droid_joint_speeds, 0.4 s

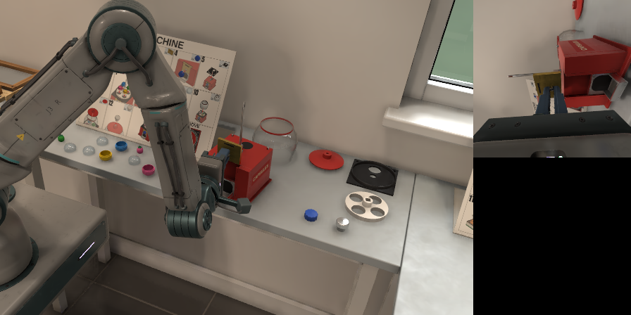R joints -37 39 -12 131 114 93 103, 370 388 124, -8 100 0, 0 0 -100, 7. Torso joints 395. Base. Camera 667 -444 718, -25 79 -56, 93 35 7

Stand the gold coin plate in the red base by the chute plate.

[-0.01, 0.02, 0.01, -0.02, -0.01, -0.02, -0.01, 1.00, 0.000, 0.000, 0.000, 0.000]
